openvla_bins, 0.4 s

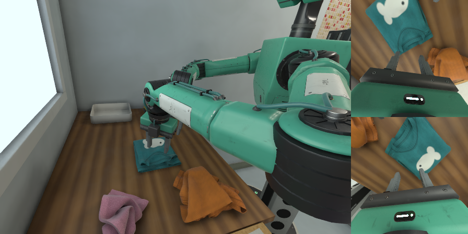R -17 54 710, -20 94 29, -93 -27 24, 54. L -62 104 589, -9 83 55, 93 27 -25, 54. Base. Camera 1227, 8 -91 -41

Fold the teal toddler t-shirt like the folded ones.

118 122 150 134 76 116 124 147 126 148 134 76 118 125 128 128 128
